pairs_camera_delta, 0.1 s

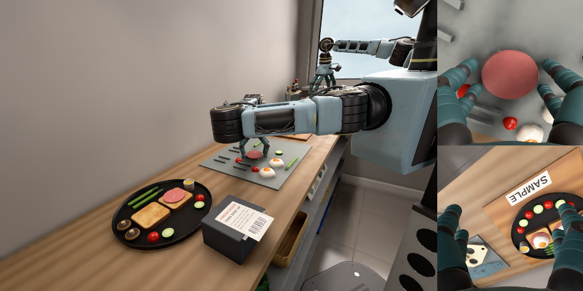R 549 -290 1068, 9 92 39, -93 21 -29, 112, tips 19 -66 131, 19 66 131, -19 66 131, -19 -66 131. L 156 33 882, 8 92 39, 99 -2 -15, 75, tips 19 46 131, 19 -46 131, -19 -46 131, -19 45 131. Base. Camera 418, -8 -92 -39

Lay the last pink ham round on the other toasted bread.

R: position x=+0 y=+0 z=+0 | L: position x=+0 y=+0 z=+0 grip=-6 thumb thumb_x=+0 thumb_y=-5 thumb_z=+0 index index_x=+0 index_y=+4 index_z=+0 middle middle_x=+0 middle_y=+5 middle_z=+0 ring ring_x=+0 ring_y=-5 ring_z=+0 | base forward=+0 left=+0 turn_left=+0.0
